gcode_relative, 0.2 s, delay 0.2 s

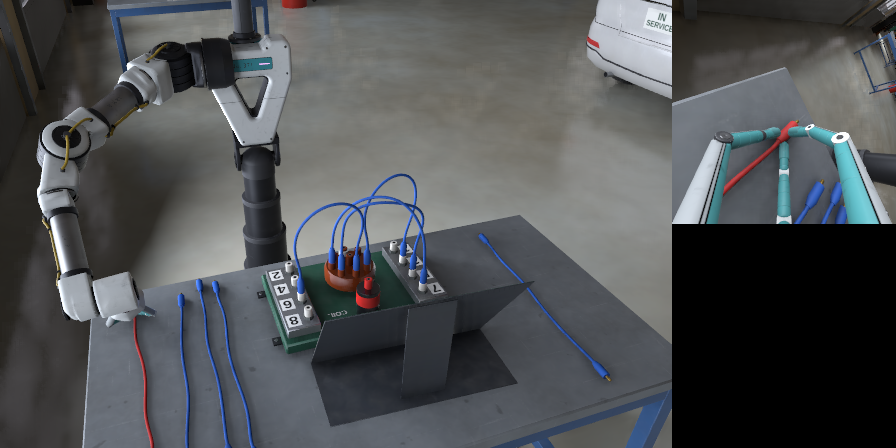R 393 -386 16, -69 -8 -72, -46 82 35, 14, tips 0 -12 199, 12 7 200, -13 7 199. Base. Camera 1531 -144 935, -82 21 -54, 25 97 -1

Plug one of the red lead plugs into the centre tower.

G91 G1 X-34.5 Y-3.7 Z1.0 A0.5 B-1.7 C-0.3 S0.0
M100 (thumb) 0.0 1.0 -0.3
